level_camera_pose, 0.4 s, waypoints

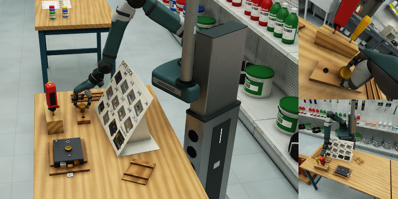R -294 1025 1768, -1 99 -10, -100 -1 7, 23, tips 15 19 124, 16 71 125, 6 44 67. Base. Camera 1080, 2 48 87, 100 -3 0
R427756692499599490400499507023t500500500i500500500m500500500 B500500500

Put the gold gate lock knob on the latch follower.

R427756692494597477403500526009t502505500i501495499
